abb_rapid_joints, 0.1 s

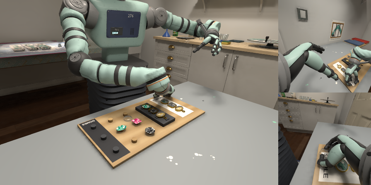R joints 58 21 -47 69 125 -92 1, 431 32 8, -61 9 -79, 15 99 0, 12, tips 14 22 90, 15 55 91, 5 37 60. L joints 24 78 -15 124 95 -34 60, 480 199 205, 3 -80 -60, -99 5 -13, 81, tips 13 10 103, 18 -89 104, 3 -89 105. Torso joints 203. Camera 945 -399 316, -78 48 -40, 51 86 4
T_ROB_R: MoveAbsJ [58.2,20.7,-47.0,69.5,125.0,-92.4,0.7], vmax, fine, tool0;
T_ROB_R: g_MoveTo 11.6;
T_ROB_R: Set_thumb [14.4,21.8,90.2];
T_ROB_R: Set_index [14.6,55.2,91.2];
T_ROB_R: Set_middle [5.4,36.9,60.3];
T_ROB_L: MoveAbsJ [24.1,77.8,-15.2,123.6,94.9,-33.7,60.1], vmax, fine, tool0;
T_ROB_L: g_MoveTo 80.6;
T_ROB_L: Set_thumb [12.7,10.3,103.3];
T_ROB_L: Set_index [17.8,-89.0,104.3];
T_ROB_L: Set_middle [3.4,-89.5,105.3];
Set_torso [203.3];

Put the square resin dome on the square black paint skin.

T_ROB_R: MoveAbsJ [58.4,20.9,-47.0,69.8,125.2,-92.4,1.0], vmax, fine, tool0;
T_ROB_R: g_MoveTo 0.0;
T_ROB_R: Set_thumb [14.3,26.2,88.7];
T_ROB_R: Set_index [15.6,49.6,89.7];
T_ROB_R: Set_middle [5.4,36.9,57.4];
